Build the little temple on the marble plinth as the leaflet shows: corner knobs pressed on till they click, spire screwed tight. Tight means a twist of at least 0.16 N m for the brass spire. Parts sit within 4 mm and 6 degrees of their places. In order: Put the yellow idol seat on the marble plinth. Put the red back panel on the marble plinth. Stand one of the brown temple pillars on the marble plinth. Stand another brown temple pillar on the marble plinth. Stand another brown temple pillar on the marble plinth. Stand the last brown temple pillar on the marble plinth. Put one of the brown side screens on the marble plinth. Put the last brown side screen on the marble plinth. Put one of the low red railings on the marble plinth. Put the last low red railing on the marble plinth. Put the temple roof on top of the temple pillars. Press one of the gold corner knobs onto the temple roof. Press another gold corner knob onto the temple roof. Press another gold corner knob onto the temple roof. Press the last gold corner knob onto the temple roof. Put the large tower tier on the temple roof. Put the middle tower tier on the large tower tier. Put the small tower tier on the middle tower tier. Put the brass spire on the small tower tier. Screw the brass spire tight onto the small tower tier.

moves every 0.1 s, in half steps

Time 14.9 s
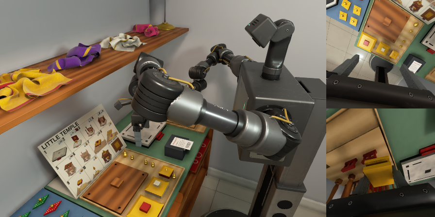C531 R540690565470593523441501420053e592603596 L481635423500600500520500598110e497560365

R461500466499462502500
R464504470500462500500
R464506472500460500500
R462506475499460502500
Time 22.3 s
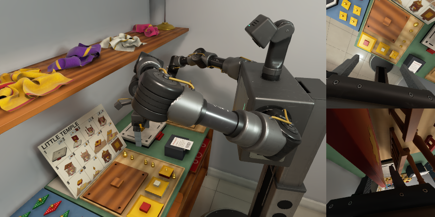C531 R506687605474579444590500457045e561608585 L481635423500600500520500598110e497560365

hold
R500500500500500500460
R500498500500500500460
R500500500500500500460
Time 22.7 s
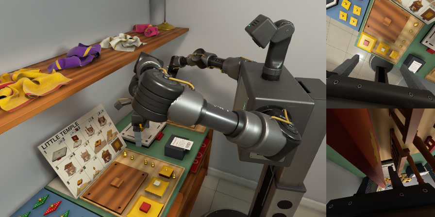C531 R506687605474579444590500457033e561608585 L481635423500600500519500598110e497560365

R500500500502500501467
hold
hold
hold
hold
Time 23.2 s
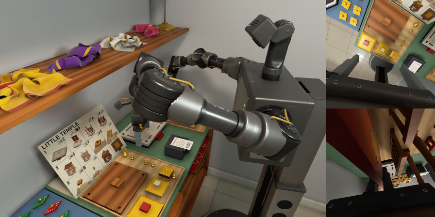C531 R506687605473579445590500457012e562608585 L481635423500600500519500598110e497560365

hold
hold
R500476500
R499454497
R489450490
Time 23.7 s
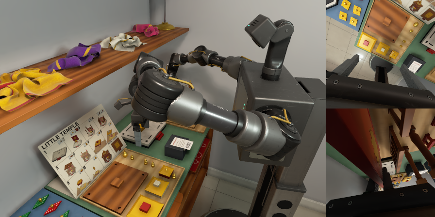C531 R505681605473579445590500457012e563604586 L481635423500600500520500598110e497560365

R476462478
R451474459
R430480442
R418486429
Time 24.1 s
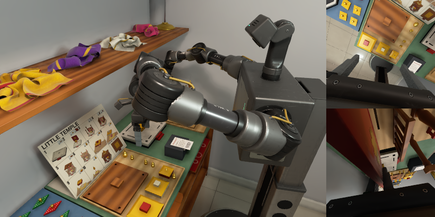C531 R494676596474579445590500457012e559599584 L481635423500600500519500598110e497560365

R416488426e449502466
R416490426500500500500e444506462
R418492427
R416492426
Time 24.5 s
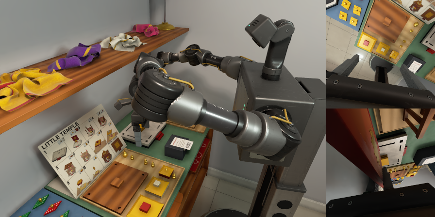C531 R479675583474579444590500457012e548600577 L481635423500600500519500598110e497560365

R416494426
R418496423
R422498422
R426502417
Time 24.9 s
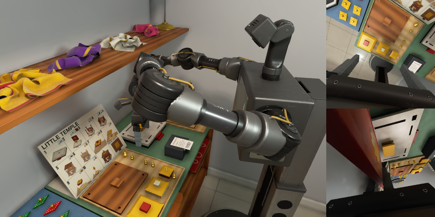C531 R461674565474579444591500457012e537602565 L481635423500600500520500598110e497560365

R429508414e447522431
R433512411e449526426
R439516411
R449516424
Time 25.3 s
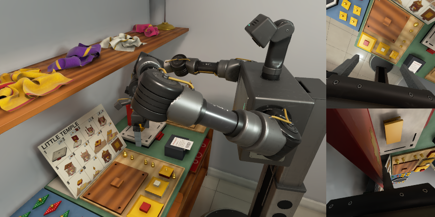C531 R447677546474579444591500457012e526607551 L481635423500600500519500598110e497560365

R461512439
R476504466
hold
hold
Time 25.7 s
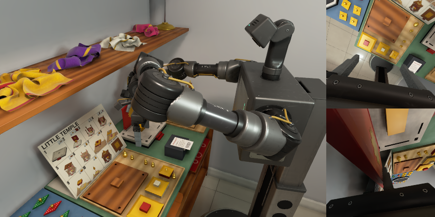C531 R443679540474579445590500457012e523610543 L481635423500600500520500598110e497560365

hold
hold
R502502501
R502504501
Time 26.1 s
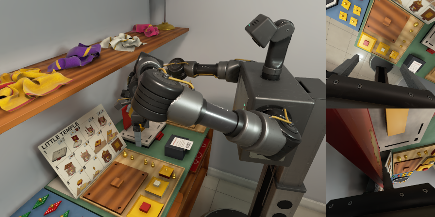C531 R443679540474579445590500457012e523610544 L481635423500600500520500598110e497560365

R502512501
R500518500
R500524500
R500526500
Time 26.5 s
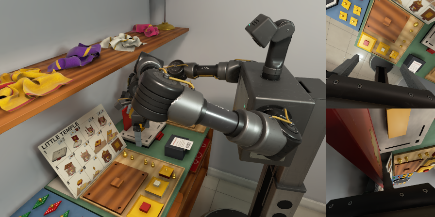C531 R443682540474580446590500457012e522612542 L481635423500600500519500598110e497560365

R500526500
hold
R504518508
hold
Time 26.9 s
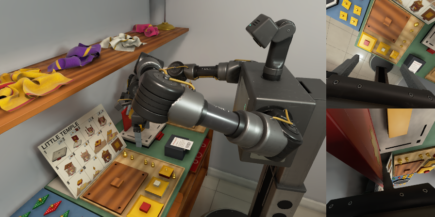C531 R442683539474580446591501458012e522614541 L481635422500600500519500598110e497560365

R507516511496502500500
L498500506
R502512505 L499500504
hold
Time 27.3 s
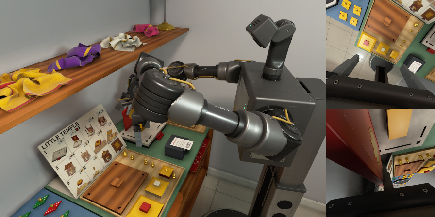C531 R443683540474580446590501457012e522614542 L481635423500600500520500598110e497560365

hold
R502498505
R502486505e501488509
R501474503e500480506
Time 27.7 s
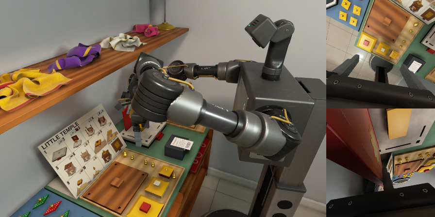C531 R443682541473579445590500457012e523613543 L481636423500600500520500598110e497560365

R501468498
R501476496
R501488496
L501500498
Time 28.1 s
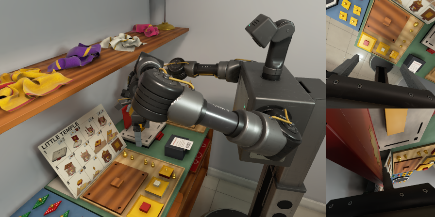C531 R443678540473579445590500457012e523610544 L481635423500600500520500598110e497560365

R500500504 L499500502
hold
R500500500495500502500
R498500495487500506500
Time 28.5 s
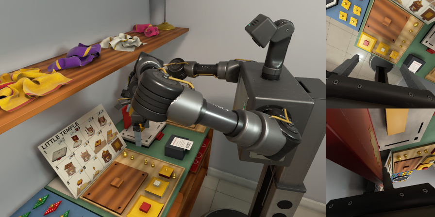C531 R443678540473577443590500457012e523610544 L481635423500600500519500598110e497560365

R498502495486500508500
hold
R500500500497500501500
hold
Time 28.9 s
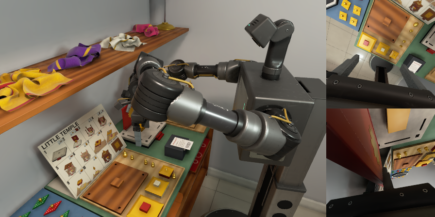C531 R443679540471573438590500457012e524613545 L481635423500600500519500598110e497560365

hold
L501500498
hold
hold
R501500498
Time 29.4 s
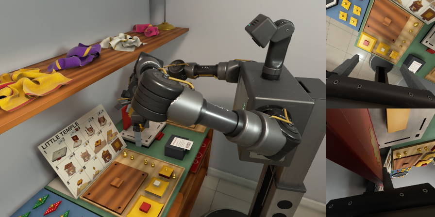C531 R443679540471573439590500457012e524613545 L481635423500600500520500598110e497560365

R501502498
hold
hold
hold
R500502500
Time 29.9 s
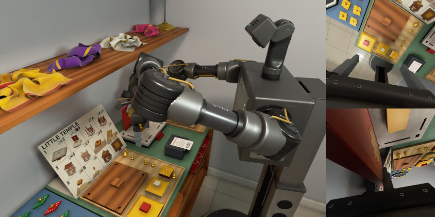C531 R443679540471573439590500457012e524613545 L481635423500600500520500598110e497560365

R500506500
R503506499
R502502501
hold
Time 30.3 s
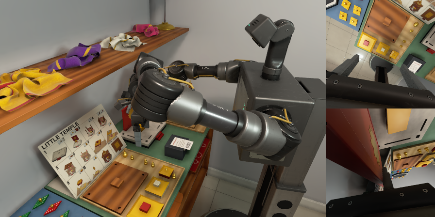C531 R443680539471573439590500457012e524614544 L481635423500600500519500598110e497560365

hold
hold
R500502500
R500504500
hold
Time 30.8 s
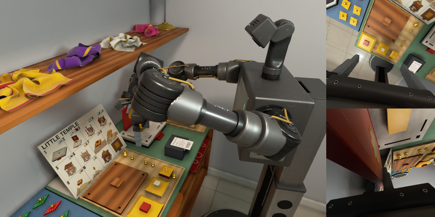C531 R443681540471573439590500457012e524615544 L481635423500600500519500598110e497560365

hold
R501504498
R500506500
hold
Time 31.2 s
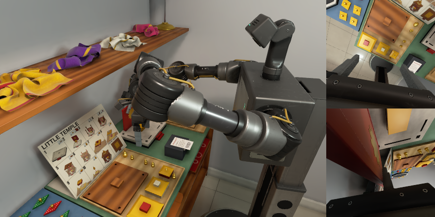C531 R443681540470573438590500457012e524615544 L481635423500600500520500598110e497560365

hold
hold
R499506497
R496506499
hold
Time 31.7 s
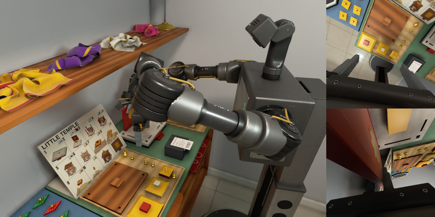C531 R443681540471573438590500457012e523615544 L481635423500600500520500598110e497560365

hold
hold
R503506499
R504506500
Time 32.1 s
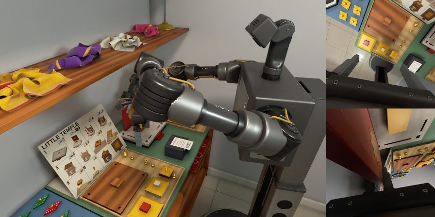C531 R443681540470573438590500457012e524615544 L481635423500600500520500598110e497560365

R504506500500498500500
hold
hold
hold
R500506500
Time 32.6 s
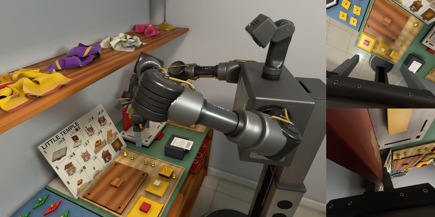C531 R443681540470572438590501457012e524615545 L481635423500600500519500598110e497560365

hold
R499506502
R500506500503500499500
hold
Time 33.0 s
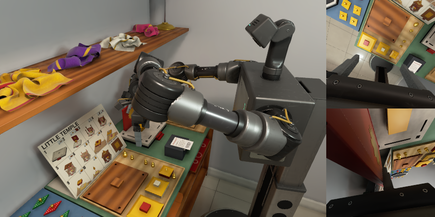C531 R443681540471572438590500457012e524616544 L481635423500600500519500598110e497560365

hold
hold
R499506497
R500506494
hold
